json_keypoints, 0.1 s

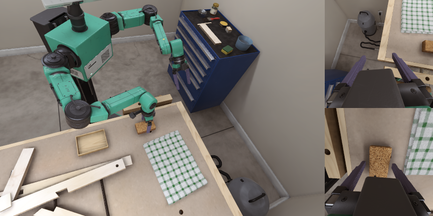R 474 -119 37, 0 -1 -100, 70 -71 1, 80. L 578 170 162, 50 -29 -82, -50 -87 0, 80. Camera 630 -544 897, -11 56 -82, 91 39 14
{"right": {"points": [473.4, -117.7, 157.4, 438.5, -82.9, 37.2, 508.7, -154.1, 37.7]}, "left": {"points": [518.6, 204.1, 260.6, 553.4, 126.5, 162.2, 603.5, 213.1, 162.5]}}

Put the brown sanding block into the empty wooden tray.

{"right": {"points": [473.2, -117.5, 147.9, 438.6, -82.3, 27.6, 509.3, -153.0, 28.2]}, "left": {"points": [518.6, 203.9, 260.6, 553.4, 126.4, 162.2, 603.5, 212.9, 162.5]}}
